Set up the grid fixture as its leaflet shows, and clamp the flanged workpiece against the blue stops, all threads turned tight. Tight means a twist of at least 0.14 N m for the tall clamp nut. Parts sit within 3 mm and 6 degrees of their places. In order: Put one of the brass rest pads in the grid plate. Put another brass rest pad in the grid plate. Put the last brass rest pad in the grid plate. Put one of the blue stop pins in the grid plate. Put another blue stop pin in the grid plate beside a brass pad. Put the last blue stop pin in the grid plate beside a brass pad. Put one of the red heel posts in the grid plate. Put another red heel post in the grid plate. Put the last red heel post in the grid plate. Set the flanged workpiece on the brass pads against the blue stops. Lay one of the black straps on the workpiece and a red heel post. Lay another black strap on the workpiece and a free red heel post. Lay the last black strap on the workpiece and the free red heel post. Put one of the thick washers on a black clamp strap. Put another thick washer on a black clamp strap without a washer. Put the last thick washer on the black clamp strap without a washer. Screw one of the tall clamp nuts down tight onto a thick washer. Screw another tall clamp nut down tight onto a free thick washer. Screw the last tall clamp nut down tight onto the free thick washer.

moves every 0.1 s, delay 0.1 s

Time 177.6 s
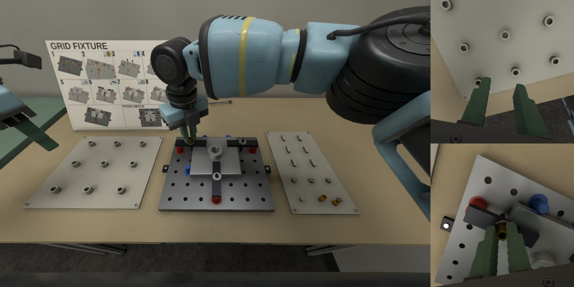C548 R482577329500600500586500551012e552515297 L408557306500600500587500450029e361528251 E500548

R501501500500554499500
R501501500500554499500e496490496
R501501500500554499500
R501501500500554499500e495489495
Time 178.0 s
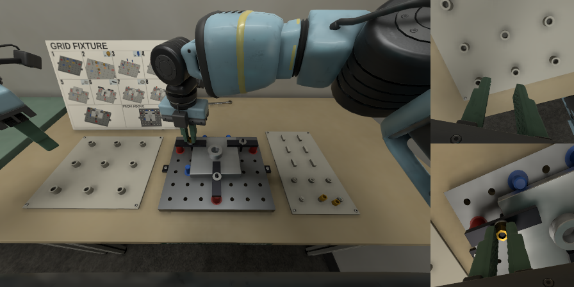C548 R482577329500600500596500473012e551511295 L409557306500600500587500450029e361528251 E500548

R501501500499554499500
R501501500500554499500e494489494
R501501500500554499500
R501501500500554499500
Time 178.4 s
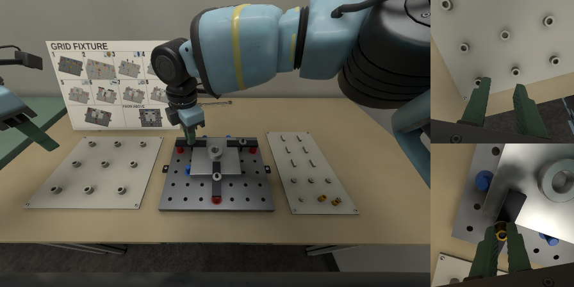C548 R482577329500600500547500412012e549507293 L408557306500600500587500450029e361528251 E500548

R501501500500542499500e495492495
R501501500500521499500
hold
hold
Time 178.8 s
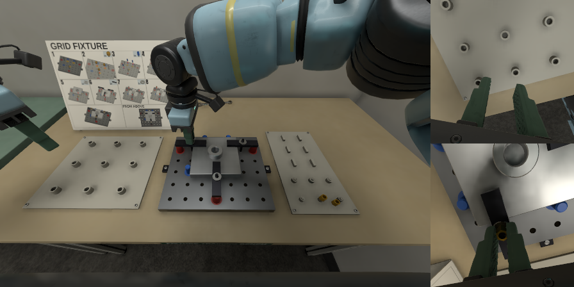C548 R482577328499600500491500400012e547503291 L408557306500600500587500450029e361528251 E500548

R501501500500500499510
R501501500500500499508
R500500500500499500500
hold
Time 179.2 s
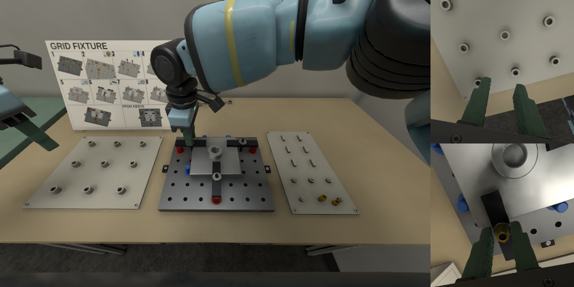C548 R482577328500600500490500401020e547503291 L408557306500600500587500450029e361528251 E500548

R500500500500496500500
R500500500500478500500
R500500500500458500500e504507504
R500500500499448501500
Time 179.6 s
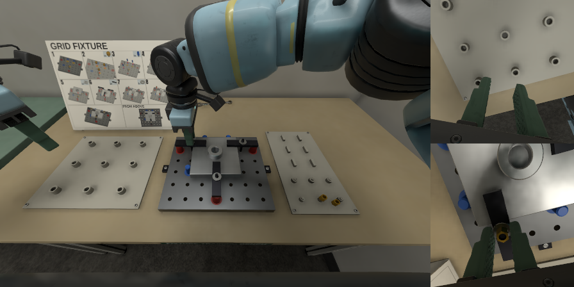C548 R482577328500600500504500400020e547504292 L408557306500600500587500450029e361528251 E500548

R499500500499445501500e505510505
R500500500500446500500
R500500500501446500500
R500500500500446501500e504508504
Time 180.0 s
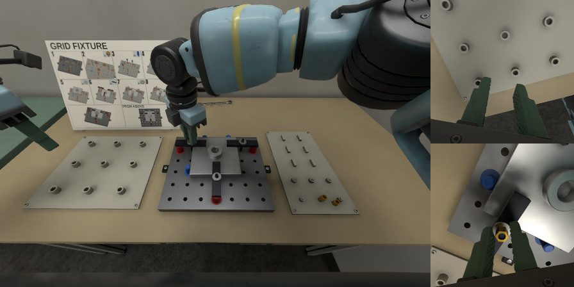C548 R482577328500600500574500432020e549508294 L408557306500600500587500450029e361528251 E500548

R500500500500446501500
R500500500500446500500
R500500500500445500500e502510504
R500500500500446500500
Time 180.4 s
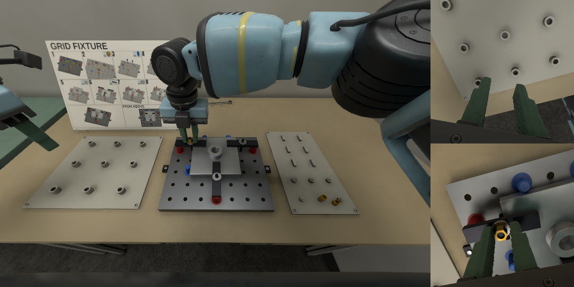C548 R482577328500600500600500506020e551513296 L408557306500600500587500450029e361528251 E500548

R499500500500447500500e501507502
R500501500500446500500
R500500500500445500500e500506502
R500500500500446500500
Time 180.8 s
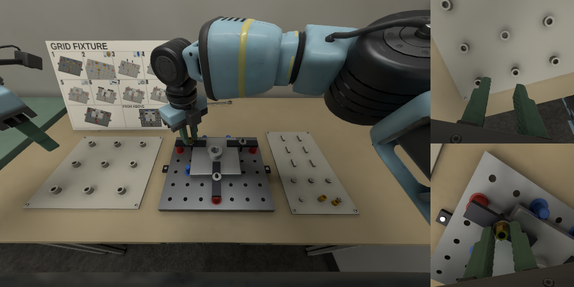C548 R482577329500600500564500577020e552517297 L408557306500600500587500450029e361528251 E500548

R500499500500446501500
R500500500500447501500e502506502
R500501500500446500500
R499500500500445500500e499505501
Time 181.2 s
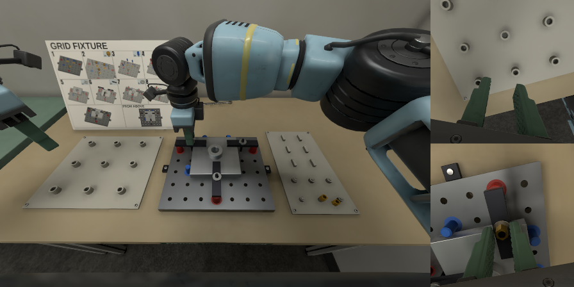C548 R482577328499600500490500599020e553519298 L408557306500600500587500450029e361528251 E500548

R500500500500446500500
R500500500500446500500
R500500500500446500500e499504501
R500500500500446501500
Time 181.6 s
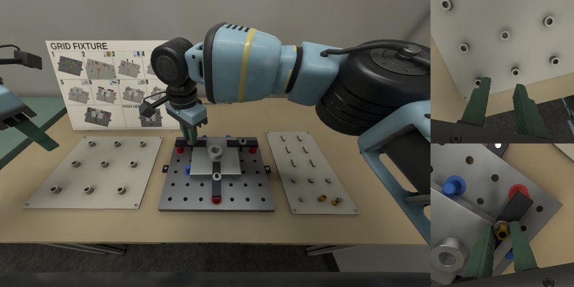C548 R482577328500600500421500561020e553523299 L408557306500600500587500450029e361528251 E500548

R500500500500446501500
R500501500500446500500e501504500
R499500500500450500500
R500500499500468500500
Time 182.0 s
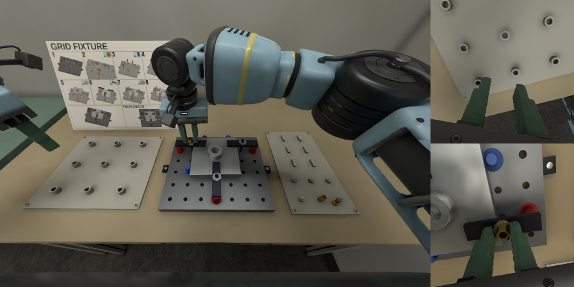C548 R482577328500600500401500486020e553524299 L408557306500600500587500450029e361528251 E500548

R500499500
R501500500500498500500
R500500500
hold
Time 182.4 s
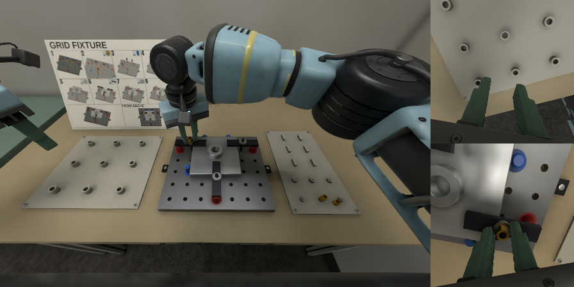C548 R482576328500600500409500458020e553524299 L408556306500600500587500450029e361528251 E500548

R500500500500501500480
hold
hold
hold
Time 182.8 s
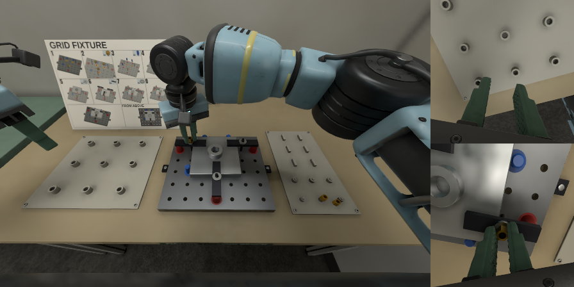C548 R482576328500600500409500459013e553524299 L408556306500600500587500450029e361528251 E500548

R500500500500503500500
R500500500500522500500e500495499
R500500500500542500500
R500500500500551500500
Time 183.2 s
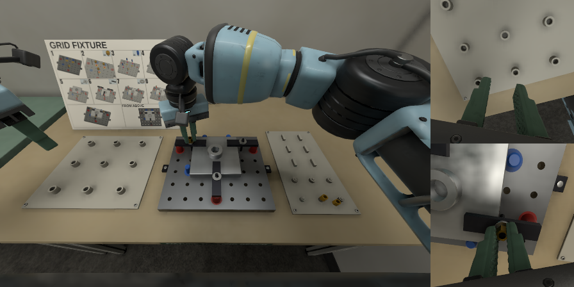C548 R482576328500600500404500471012e553524299 L409556306500600500587500450029e361528251 E500548

R500500500500553499500e499496499
R501501500500554499500
R501501500500554499500e498494499
R501501500500553499500
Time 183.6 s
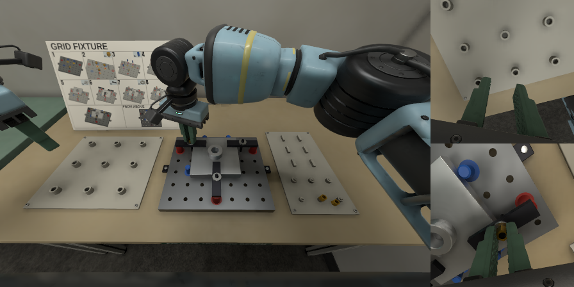C548 R482577328500600500412500547012e553523299 L409557306500600500587500450029e361528251 E500548

R501501500500554499500e500493498
R501501500500553499500
R501501500500553499500e499493498
R501501500499554499500
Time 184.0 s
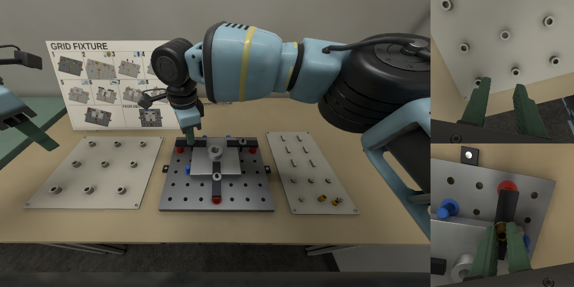C548 R482577329499600500472500596012e553520298 L408557306500600500587500450029e361528251 E500548

R501501500499554499500e498494498
R501501500500553499500
R501501500500553499500e498491497
R501501500499554499500
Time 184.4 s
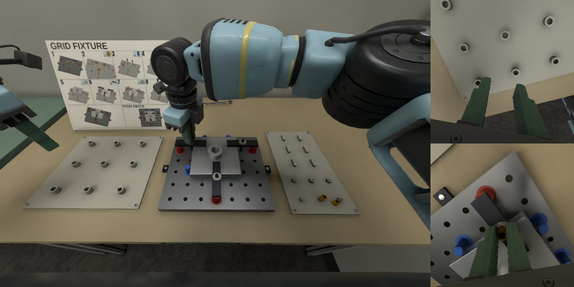C548 R482577329499600500549500587012e552517298 L408557306500600500587500450029e361528251 E500548

R501501499499554499500
R501501499500554499500e497491497
R501501499500554499500
R501501499499554499500e496490496
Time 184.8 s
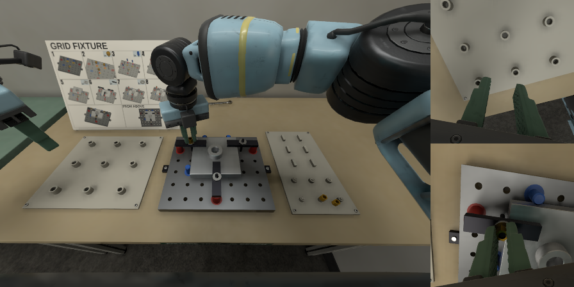C548 R482577328500600500597500526012e551514296 L408557306500600500587500450029e361528251 E500548

R501501499499553499500
R501501499500547499500
R501501499500541499500
R501501499500533499500e497494497
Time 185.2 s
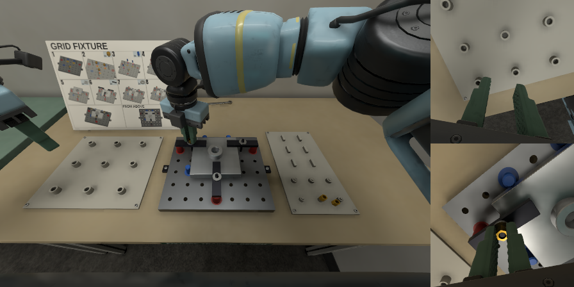C548 R482577329500600500588500452012e550511295 L409557306500600500587500450029e361528251 E500548

R501501500500529500500
R501501500500524500500
R501501500499520499500e497495497
R501501500499512499500
